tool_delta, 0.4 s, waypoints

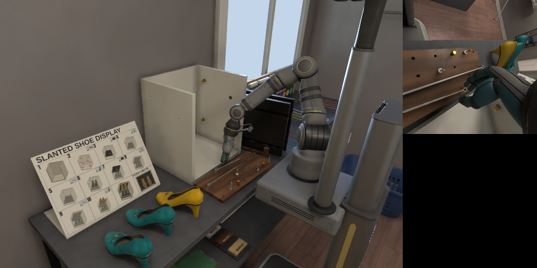R 119 669 1095, -10 91 41, -33 36 -87, 22, tips 13 22 104, 20 57 105, 5 57 105. Base. Camera 773, 1 45 89, 100 -2 0

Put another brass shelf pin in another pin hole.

R575561475456517459499t500500500i500501500m500501500 B500500500
